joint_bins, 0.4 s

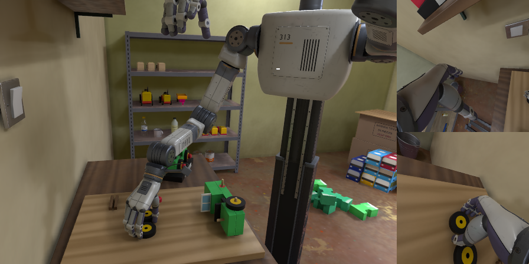R joints 8 22 -14 82 20 -49 4, 550 -272 842, 0 0 -100, 99 12 0, 64, tips 15 6 125, 21 85 126, 4 86 126, -13 86 121, -27 84 111. L joints 101 1 -71 70 59 -97 63, 620 -81 1386, 0 0 -100, -100 0 0, 96, tips 15 12 123, 21 -106 124, 4 -106 125, -13 -107 122, -28 -104 102. Torso joints 890. Base. Camera 1033 210 1351, -80 -51 -30, -55 84 3

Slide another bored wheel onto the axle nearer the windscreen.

128 128 128 126 128 130 127 109 128 130 127 128 127 127 128 128 127 128 126 128 128 126 128 128 128 128 128 128 128 128 255 128 128 128 128 128 128 128 128 128 128 128 128 128 128 128 128 128 128 128
